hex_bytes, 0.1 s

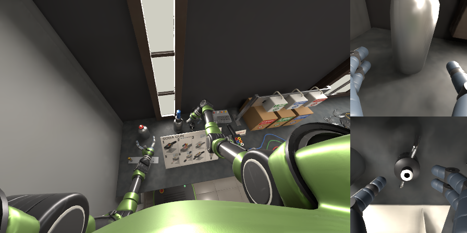R 163 896 522, 0 100 0, 96 0 27, 69, tips 0 -44 145, 12 42 146, -12 42 146. L -242 913 366, -34 23 91, 94 1 35, 119, tips 0 69 146, 12 -68 147, -12 -67 147. Base. Camera 974, 0 84 55, 100 0 0

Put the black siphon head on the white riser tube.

8097EF84580080080072E8008008008008008008008008008008008008008008000C8800800800800800800800800800800800800
